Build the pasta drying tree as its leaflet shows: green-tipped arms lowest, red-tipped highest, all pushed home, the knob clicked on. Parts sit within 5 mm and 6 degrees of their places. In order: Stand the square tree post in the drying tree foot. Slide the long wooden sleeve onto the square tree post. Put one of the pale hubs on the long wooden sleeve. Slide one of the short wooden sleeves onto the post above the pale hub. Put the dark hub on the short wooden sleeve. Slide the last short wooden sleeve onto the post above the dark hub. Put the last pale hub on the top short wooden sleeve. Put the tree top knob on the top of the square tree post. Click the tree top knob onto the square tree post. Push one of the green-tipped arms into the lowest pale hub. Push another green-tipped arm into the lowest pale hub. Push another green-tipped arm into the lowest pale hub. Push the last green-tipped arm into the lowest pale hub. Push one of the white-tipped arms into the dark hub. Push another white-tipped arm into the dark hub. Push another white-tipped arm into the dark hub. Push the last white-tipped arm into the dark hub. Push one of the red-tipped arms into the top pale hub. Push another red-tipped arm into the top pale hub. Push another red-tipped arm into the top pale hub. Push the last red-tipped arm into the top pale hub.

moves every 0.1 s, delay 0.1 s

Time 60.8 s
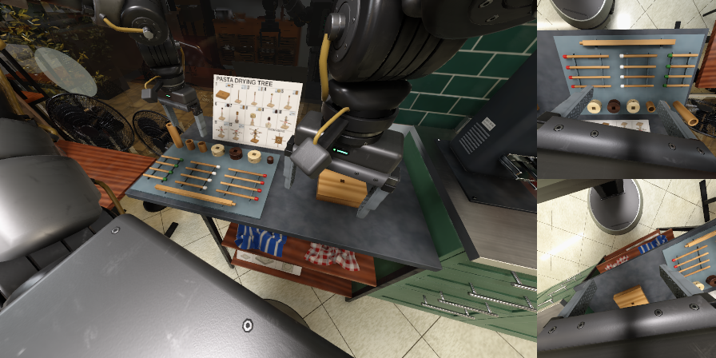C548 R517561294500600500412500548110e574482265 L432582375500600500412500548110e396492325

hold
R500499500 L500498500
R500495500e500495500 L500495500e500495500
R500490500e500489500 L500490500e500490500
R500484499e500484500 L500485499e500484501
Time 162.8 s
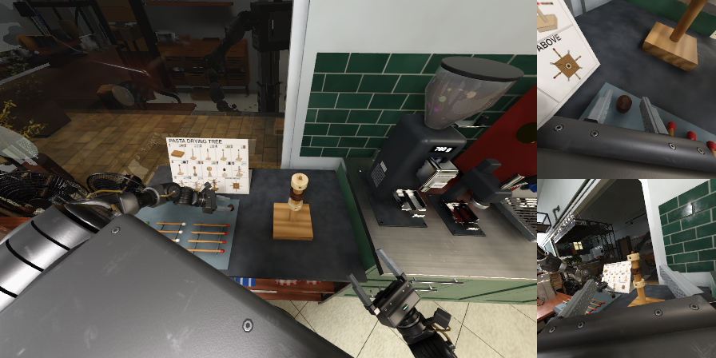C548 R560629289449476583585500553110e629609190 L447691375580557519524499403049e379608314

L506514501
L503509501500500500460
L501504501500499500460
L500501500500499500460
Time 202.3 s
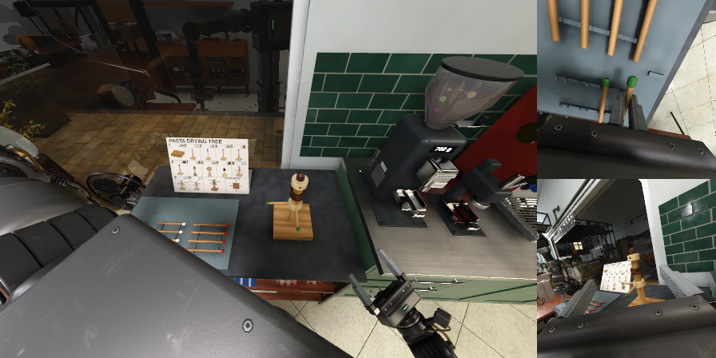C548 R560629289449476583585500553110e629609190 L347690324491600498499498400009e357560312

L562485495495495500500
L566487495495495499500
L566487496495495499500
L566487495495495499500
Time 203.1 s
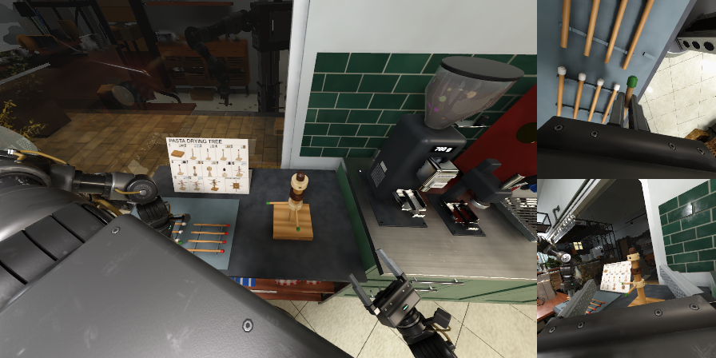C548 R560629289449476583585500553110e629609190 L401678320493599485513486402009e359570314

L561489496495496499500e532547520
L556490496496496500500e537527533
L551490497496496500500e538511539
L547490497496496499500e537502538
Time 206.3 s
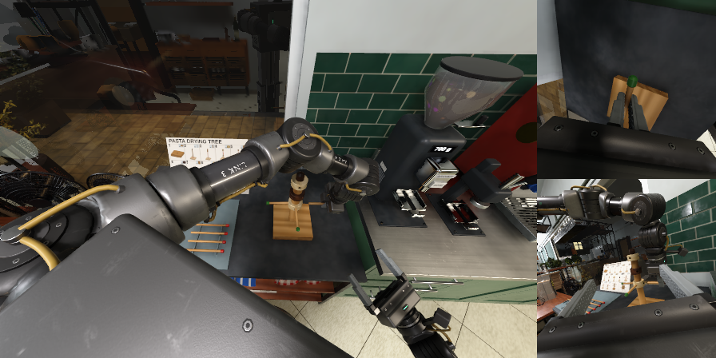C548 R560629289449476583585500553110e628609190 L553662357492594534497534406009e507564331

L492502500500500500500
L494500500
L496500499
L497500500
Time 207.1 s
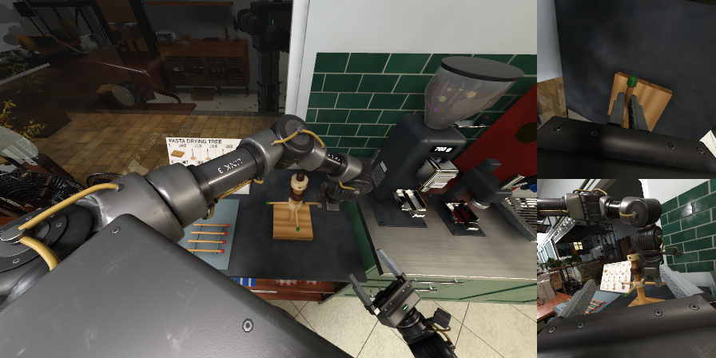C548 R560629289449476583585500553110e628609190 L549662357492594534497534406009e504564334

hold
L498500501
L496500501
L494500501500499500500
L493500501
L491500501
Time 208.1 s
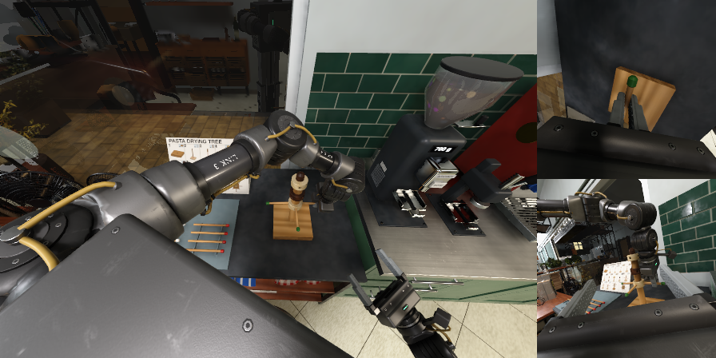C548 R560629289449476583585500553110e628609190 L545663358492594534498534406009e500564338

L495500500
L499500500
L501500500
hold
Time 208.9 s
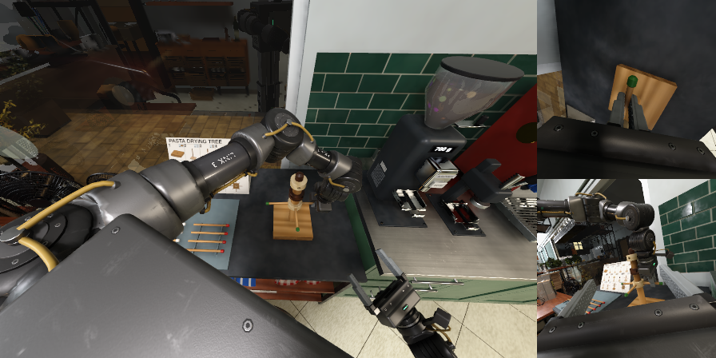C548 R560629289449476583585500553110e629609190 L543663358492594534498534406009e499563339

hold
hold
hold
L499499500500500500519
hold
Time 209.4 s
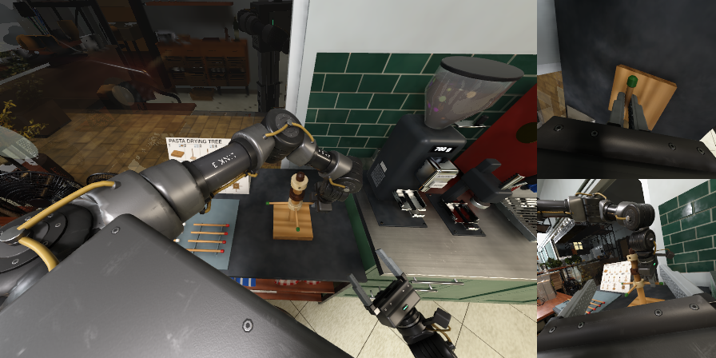C548 R560629289449476583585500553110e628609190 L543663358492594534498534406009e499563339

hold
hold
hold
hold
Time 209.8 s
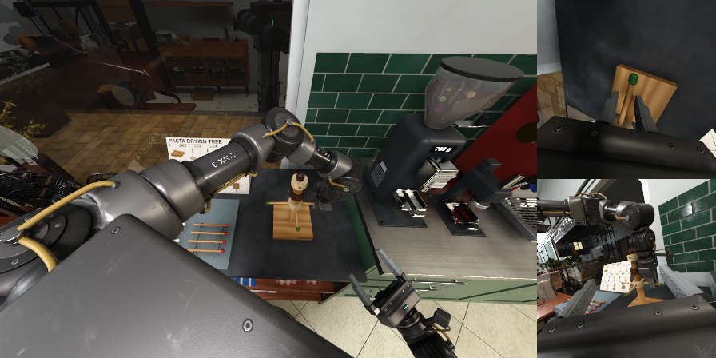C548 R560629289449476583585500553110e628609190 L543663358492594534498534406028e499563339

L500498499
L501494498
L502488494501499500500
L503482488502498500500
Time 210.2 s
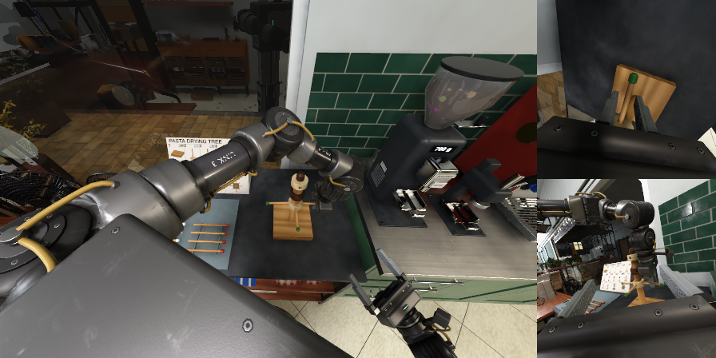C548 R560629289449476583585500553110e628609190 L543661357492594534498534406028e499562339

L503479479502495499500
L501481470503492498500e511484492
L493487463502488497500e510482492
L480494458500486497500e505484496
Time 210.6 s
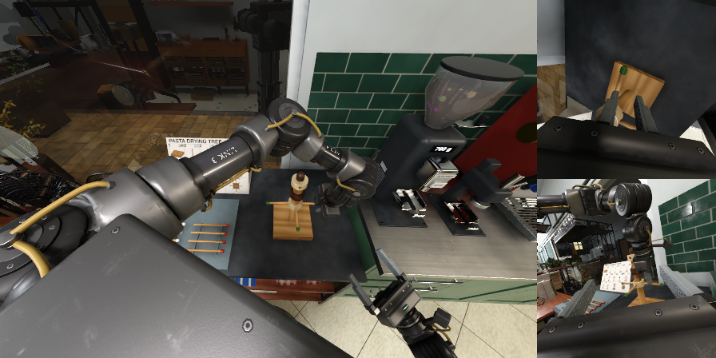C548 R560629289449476583585500553110e629609190 L544654349491593537505537407028e502557337

Re500500501 L465499459495485496500e493483506
Re501500501 L451503464491485495500e477486519
L441505472489483495500e462496529
Re501499500 L436508480490481495500e453505532
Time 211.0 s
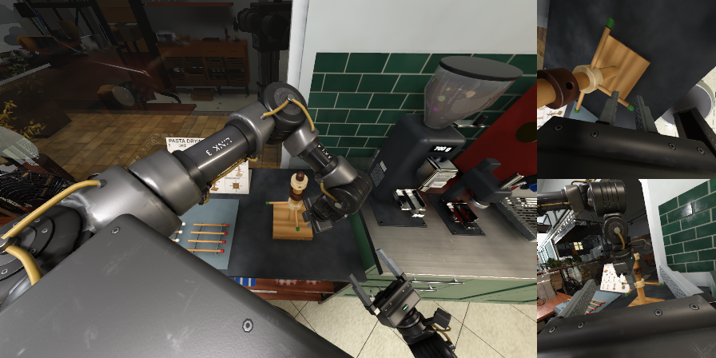C548 R559629289449476582585500553110e628609191 L528653332491595528529530409028e499550340

L435509488493478495500
L434510494496475495500
L434511499498473496500
L433512501499472497500
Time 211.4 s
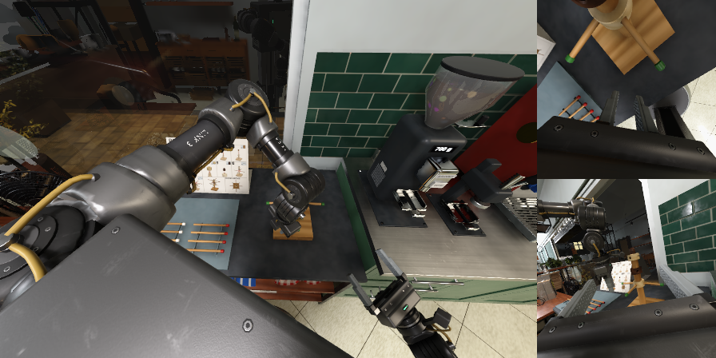C548 R560629289449476583585500553110e629609191 L501656327491598517559519422028e479553352

L432511502500471497500e443510517
L432511503500471497500e436513512
L433511503501472497500e429515509
L434511503501472498500e426515502
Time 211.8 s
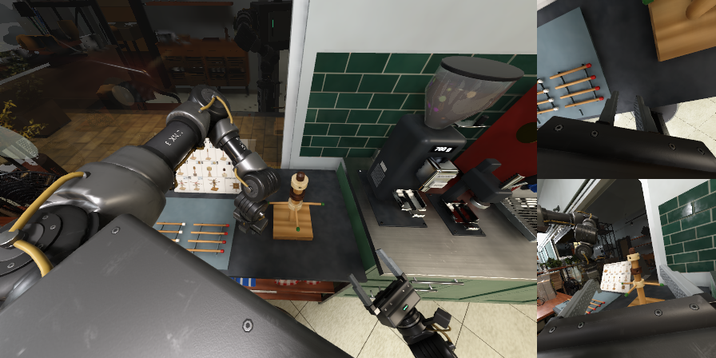C548 R560629289449476582585500553110e629609191 L473661328490599513587515453028e454559360

L434510503502472498500e421512496
L433511502502472497500e408513486
L434511502503472497500e403513475
L433511503503472498500e402511462
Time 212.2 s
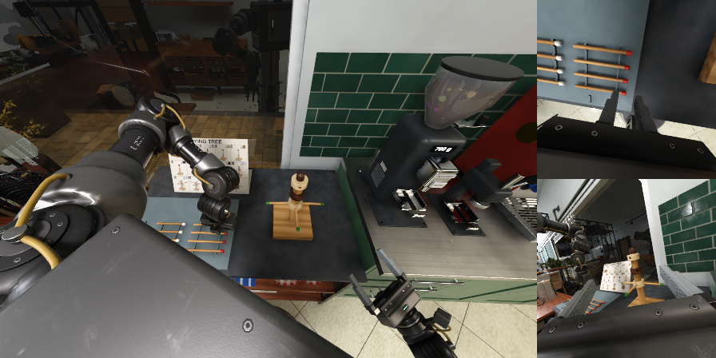C548 R560629289449476583585500553110e629608190 L445666329489599511599512492028e419564358

L433510503503472499500e408505453
L432510503503472499500
L433510503504471499500
L434510504504472499500
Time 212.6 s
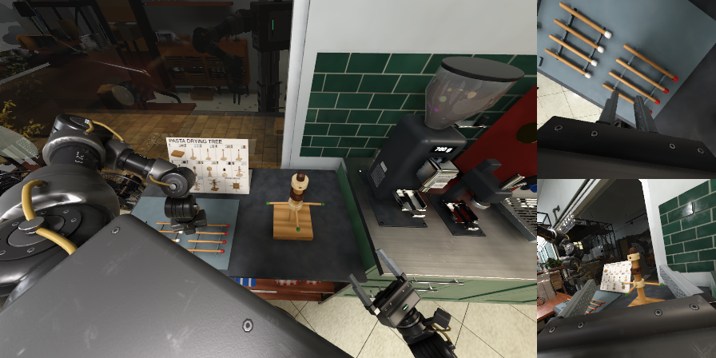C548 R560629289449476582585500553110e629609191 L418670331486599510594510532028e381567340

L433510503504472499500
L434510503504472499500
L433511503504471500500
L433510503504471501500
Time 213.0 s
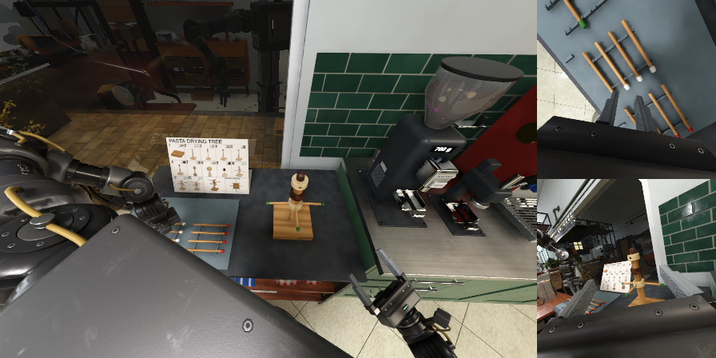C548 R560629289449476582585500553110e629609191 L393674332484598509576507564028e361560319

L434510503504472501500
L434510503503472501500
L436509503503473502500
L441508502503475502500
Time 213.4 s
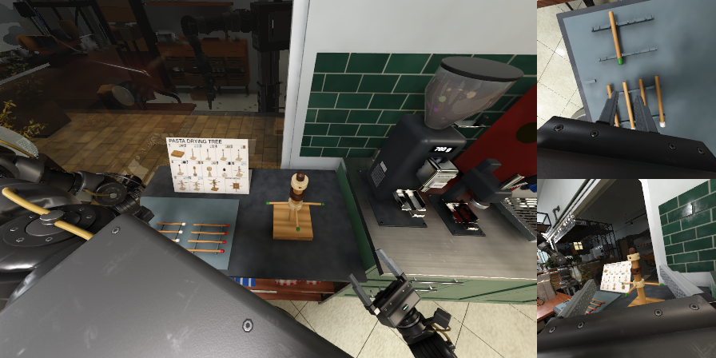C548 R560629289449476582585500553110e629609191 L365679333479598506543503590028e355556310

L448509502503478502500
L459510501502482502500
L470511502501487501500
L480512501501491501500
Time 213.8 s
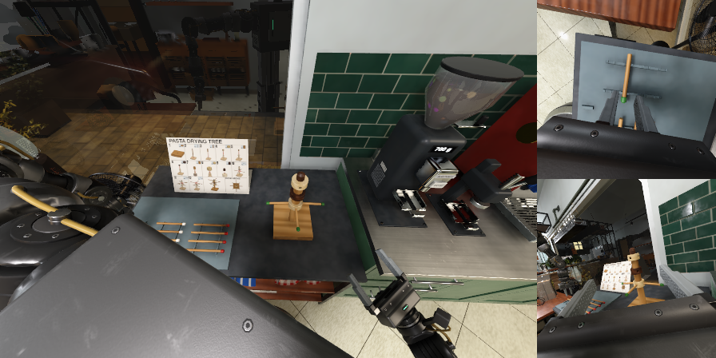C548 R560629289449476583585500553110e629609191 L342683334475597502510500600028e355557310

L489511501501495501500
L496508499
L499505499
L500502499
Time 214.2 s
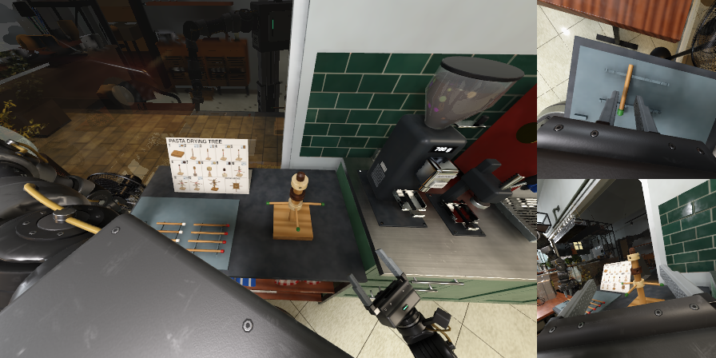C548 R560629289449476583585500553110e629609190 L337687335475597501504500600028e358560314

hold
L501500500
hold
L500503500
L500508500
L501516500e507514507
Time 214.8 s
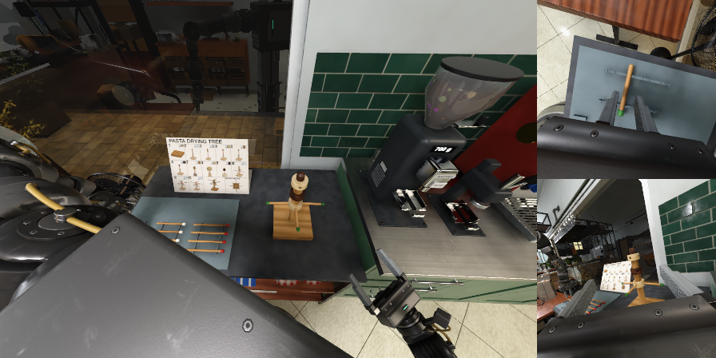C548 R560629289449476583585500553110e629609191 L337688335474597501504500600028e358561315

L501523500
L500524498499500500500
L501517500
L500509500500500500472
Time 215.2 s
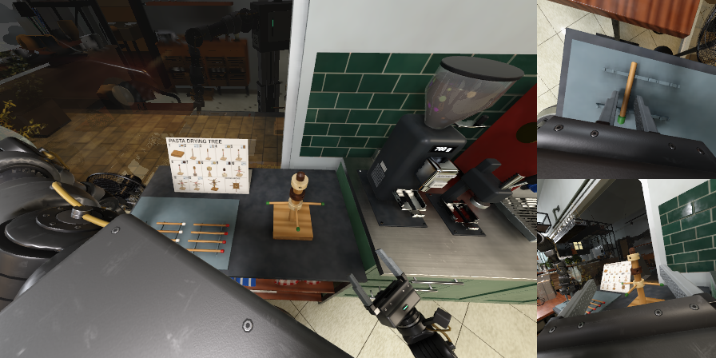C548 R560629289449476583585500553110e629609191 L337697334474597501504500600028e362569319

L500503500
hold
hold
hold
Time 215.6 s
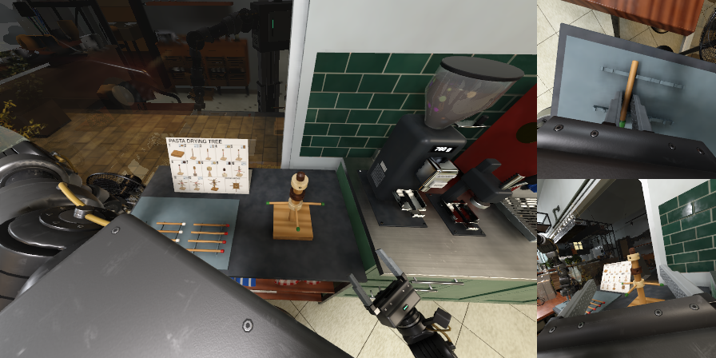C548 R560629289449476583585500553110e629609191 L337699334474597501504500600017e363571320

hold
L500498500
L500493500
L504487501500499500500
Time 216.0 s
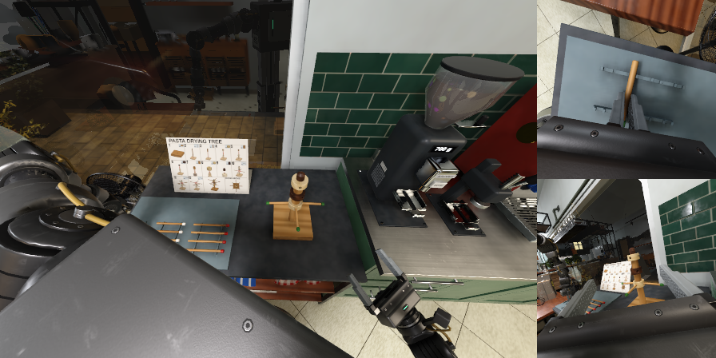C548 R560629289449476583585500553110e629609191 L337699334474597501504500600009e363571319

L510482503499497500500
L522479506497493500500
L535478509495489500500
L548480513493486500500
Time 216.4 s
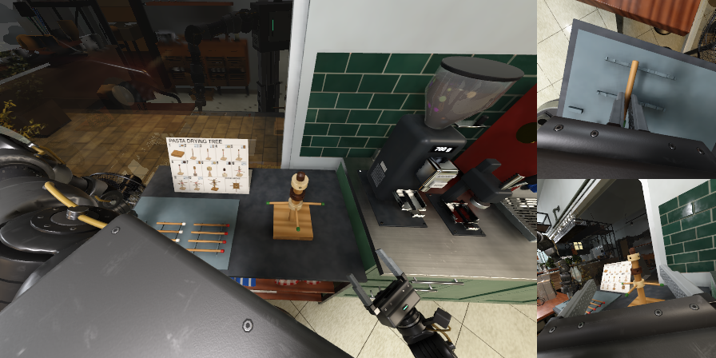C548 R560629289449476582585500553110e629609191 L344691336475597497497503600009e361565318

L558483515492483499500
L565486517492482499500
L567486518491481498500
L565486517491481497500
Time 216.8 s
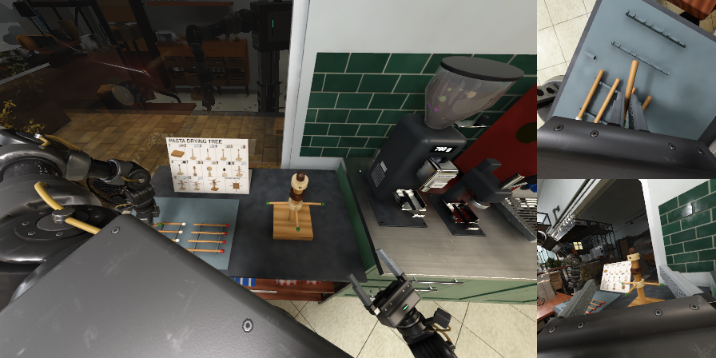C548 R560629289449476583585500553110e629609191 L365684341478596484477511597009e365566324

L566486517492481497500
L567486517492481497500e532508529
L567486518492481496500e533507527
L566485518493481495500e531506524
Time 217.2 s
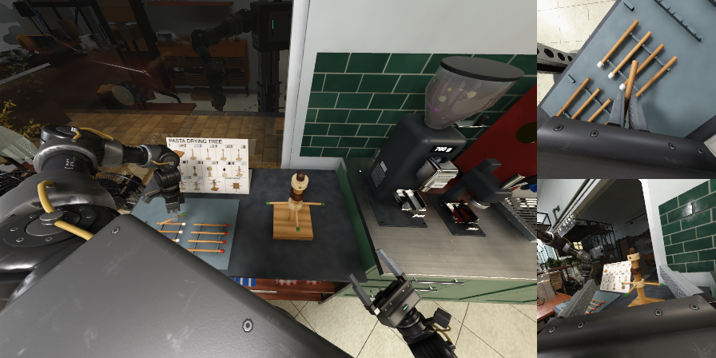C548 R560629289449476583585500553110e629609191 L395678349490594466450525583009e377570335

L566486518493481495500e532506522
L567485519494482494500e532505522
L566486519494482494500e532501520
L567485519495481494500e530501518
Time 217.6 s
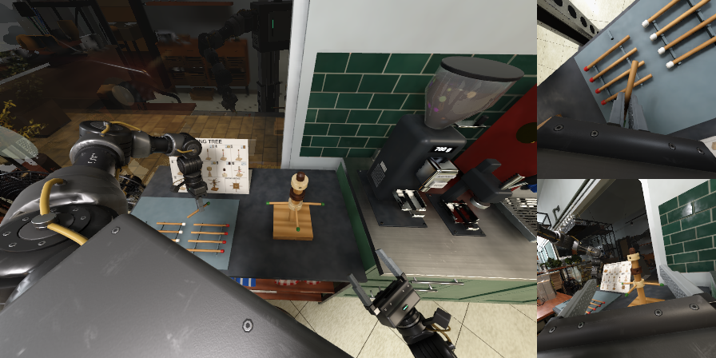C548 R560629289449476583585500553110e629609191 L420672356505591458434535567009e390572345

L566485519495481494500
L567485519496482493500
L567485520497482492500
L566485521497481492500
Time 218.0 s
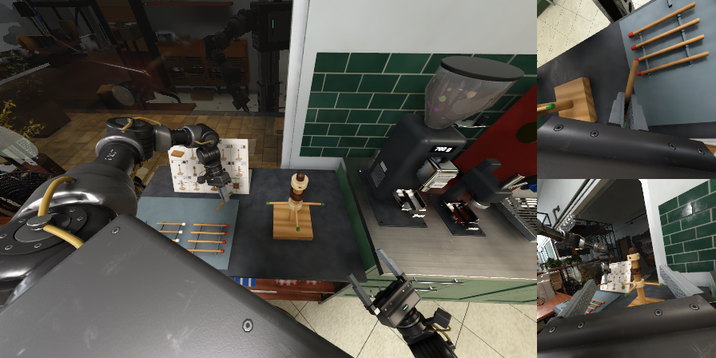C548 R560629289449476583585500553110e629609191 L448666364525586456422545544009e402573351

L567485521497481492500
L566486521498482492500
L566487521499482492500
L566490522500484494500
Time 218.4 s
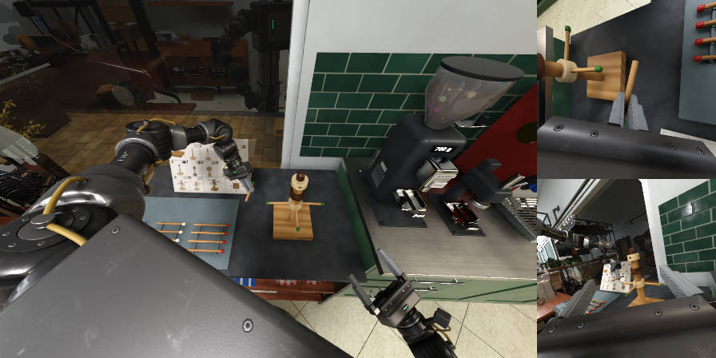C548 R560629289449476583585500553110e629609191 L476660373545581461419555521009e412577354

L564495521500487496500
L563501520500491498500
L559507518501495500500
L553509515502497502500
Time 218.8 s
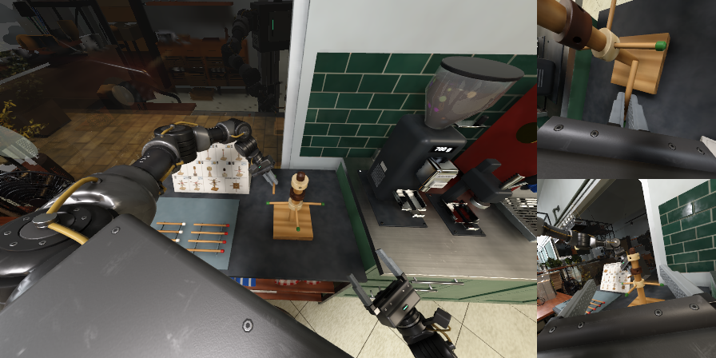C548 R560629289449476583585500553110e629609191 L506658382557577470420560503009e428581356

L544509512501498503500
L533507507501499502500
L522505501
L512504496501499501500
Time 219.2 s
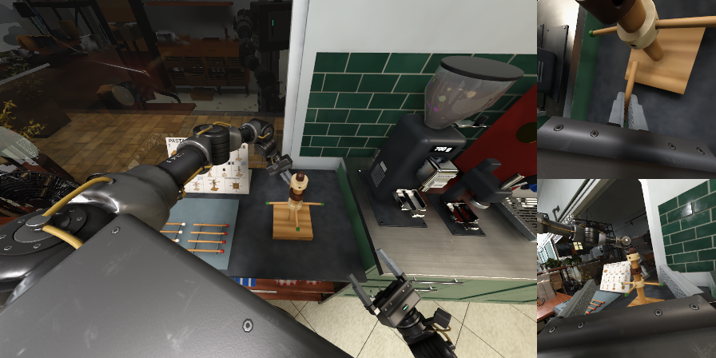C548 R559629289449476583585500553110e628609191 L523661386555578472419558502009e453581355

L504502494
L500500494
L500500494
L500499496
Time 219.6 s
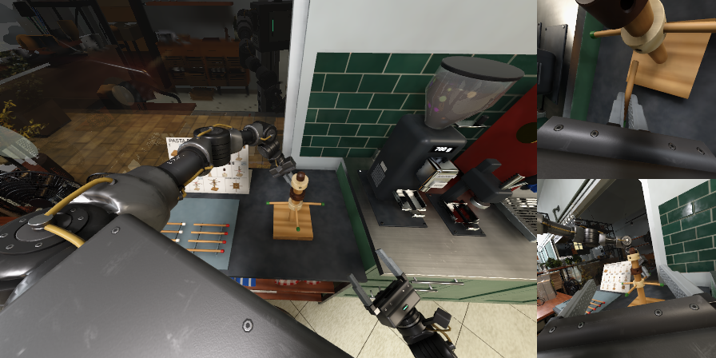C548 R560629289449476583585500553110e629609191 L525662384555579473418558502009e454582355

L500499497
L500500498
L500500498
hold
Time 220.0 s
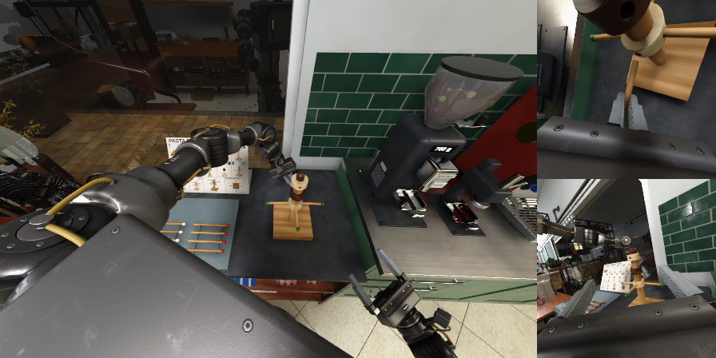C548 R560629289449476583585500553110e629609191 L525662383555579473418557502009e452583355

hold
hold
L500500498
L500500496
L499500494
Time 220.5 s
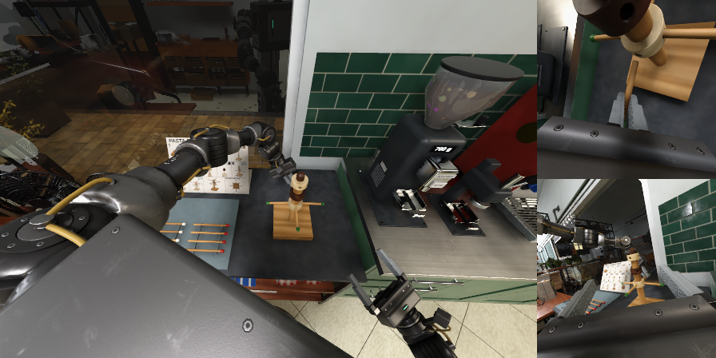C548 R560629289449476583585500553110e629609191 L525662382555579473418558502009e451583355

L499500493
L499501491
L500501490
L500500489
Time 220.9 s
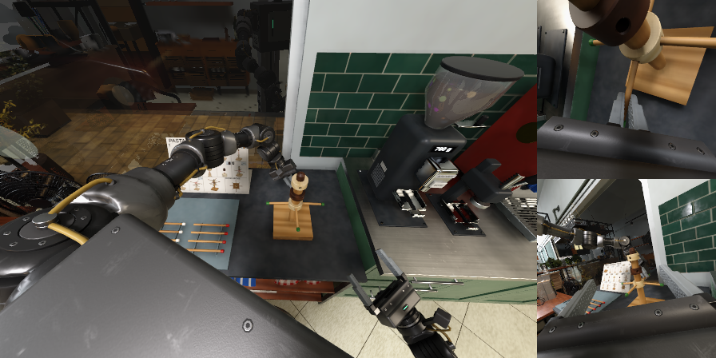C548 R560629289449476583585500553110e629609191 L525662379555579473418557502009e448585355

L500500489501501500500
L500500492
L500500496
L499500499
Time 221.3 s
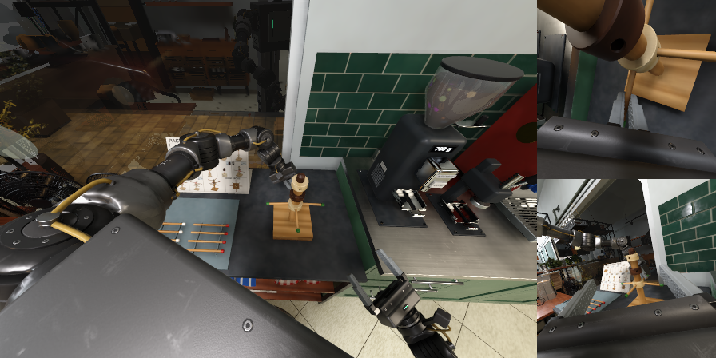C548 R560629289449476582585500553110e629609191 L525662375555579473418557503009e443587355

L500500501500500500500
hold
L500500501
hold
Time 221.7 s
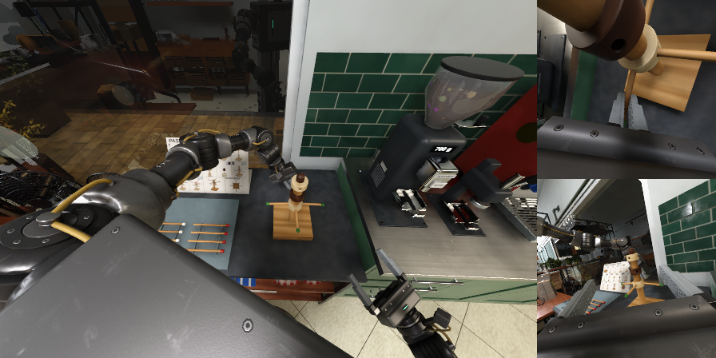C548 R560629289449476583585500553110e629609191 L525662375555579473418558503009e443587354

L500499502
L500499501
hold
hold
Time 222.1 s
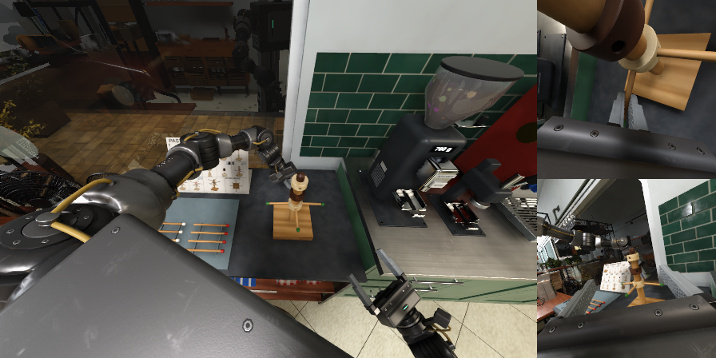C548 R560629289449476583585500553110e629609191 L525662376555579473418557503009e444586355

hold
hold
L500500500499500500519
L500500500500500500500
hold
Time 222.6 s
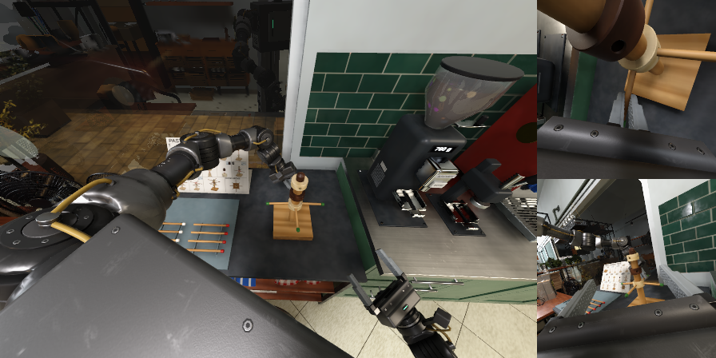C548 R560629289449476583585500553110e629609191 L525662376555579473418557503009e444586355

hold
hold
L498498501
L496494502
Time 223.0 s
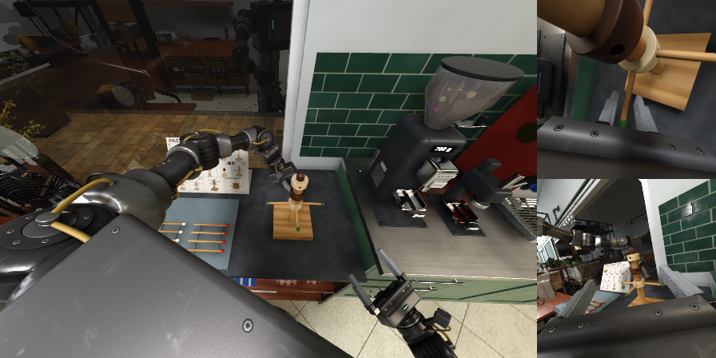C548 R560629289449476583585500553110e629609191 L525662376555579473418557503028e444586355

L490489503e489491504
L483486503500501500500
L471487501501504501500
L460492498502506502500
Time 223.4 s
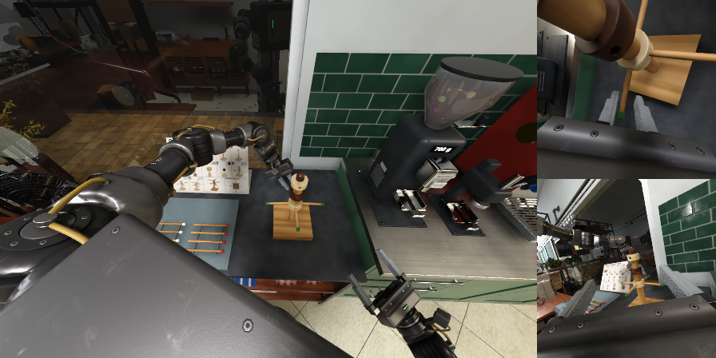C548 R560629289449476582585500553110e629609191 L519658377554579473418557504028e439584356

L449499493503509503500
L441507488504512504500
L436512485505513505500
L435514485505514505500
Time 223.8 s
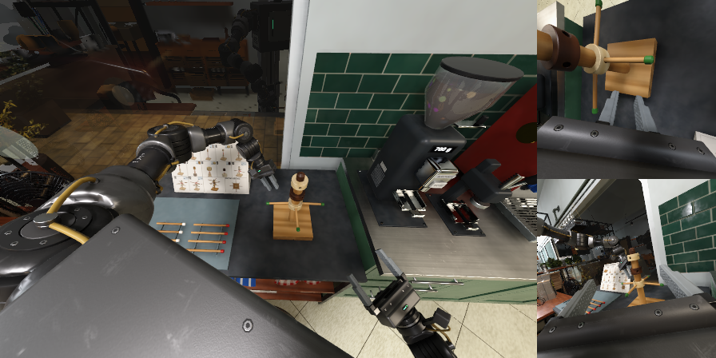C548 R560629289449476582585500553110e629609191 L501658375548583471417554516028e424581355

L434515484506514504500e458491492
L435515485506514503500e458491489
L435514485506515503500
L435514485507516504500
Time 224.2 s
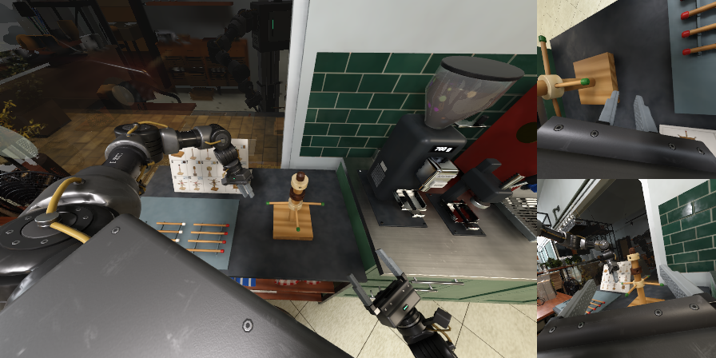C548 R560629289449476583585500553110e629609191 L470664368536588470420546540028e406578351

L433514486508517504500
L433514487508519504500
L434514488509521505500
L434514489510523505500
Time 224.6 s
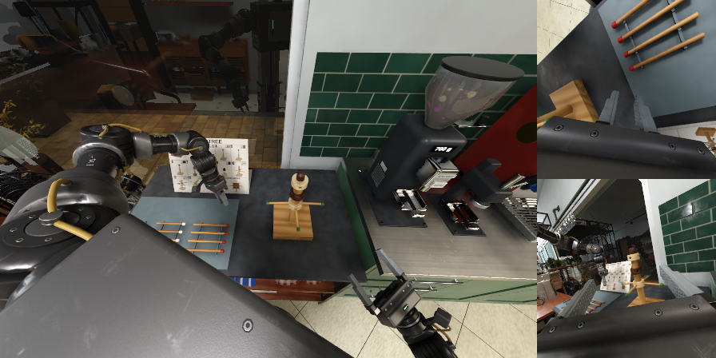C548 R560629289449476582585500553110e629609191 L442670362523593473432535564028e390574344

L434514490510524504500
L433514490510524503500
L434513491511524502500
L435513491512525501500
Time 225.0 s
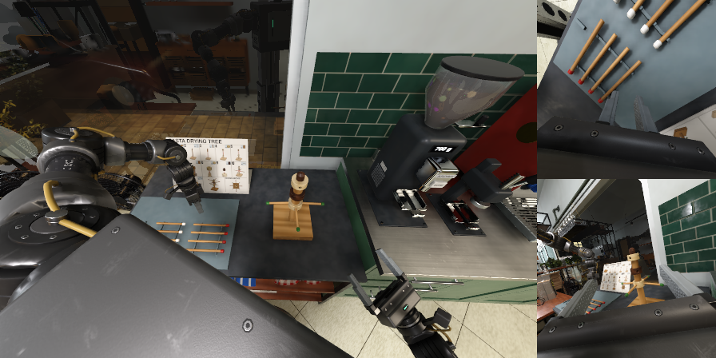C548 R560629289449476582585500553110e629609191 L418675358512597480453523585028e377571336

L438512491511524500500
L443511491510522499500
L452511493509518498500
L460512494507515498500
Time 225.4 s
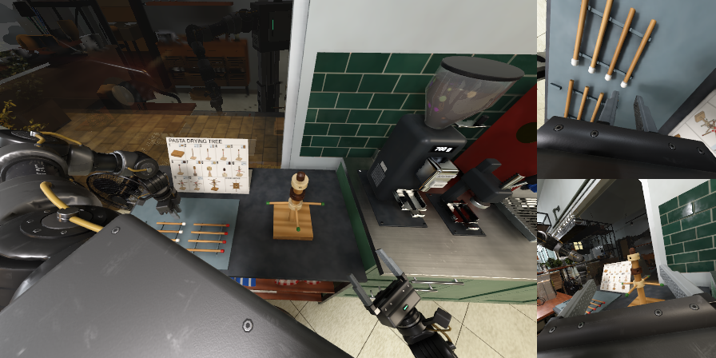C548 R560629289449476582585500553110e629609191 L389681354507600494489507599028e366566325

L472512496505511499500
L482512498504507499500
L490511499502504500500
L497509499501502500500
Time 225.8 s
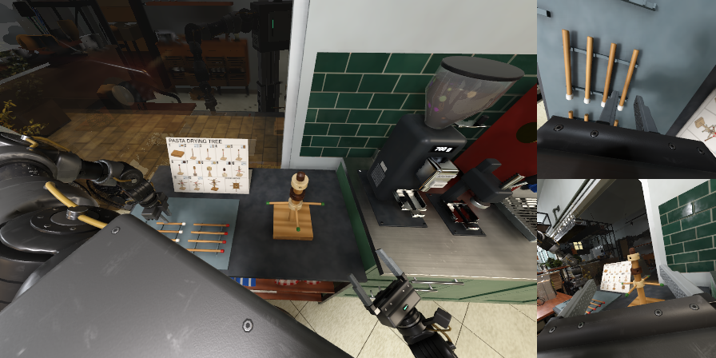C548 R560629289449476583585500553110e629609191 L379686353509600499502501600028e362564320

L500506500
hold
L500500500
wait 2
L500503500
